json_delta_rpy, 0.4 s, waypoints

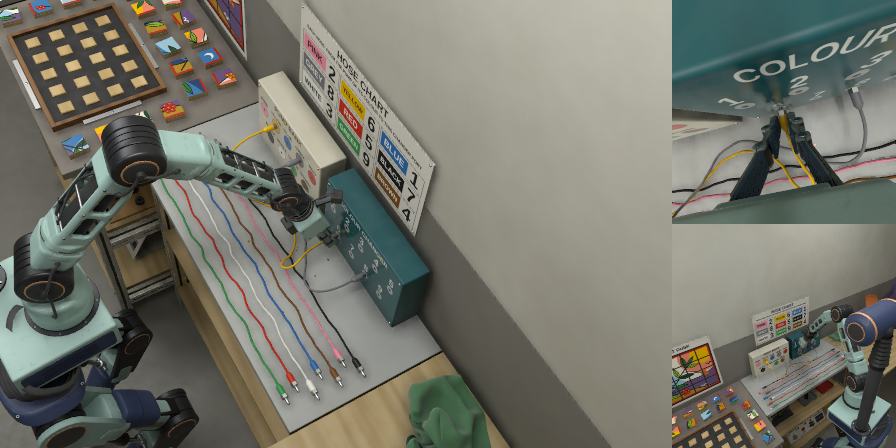R 601 -139 72, 42 -4 -91, -10 -99 0, 14. Base. Camera -12 -875 1543, 37 42 -83, 81 -58 6

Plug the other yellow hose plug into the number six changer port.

{"arm": {"position": {"x": 15.9, "y": -2.4, "z": 1.7}, "rotation": {"roll": 0.1, "pitch": -1.6, "yaw": 0.0}, "grip": 0.00}}
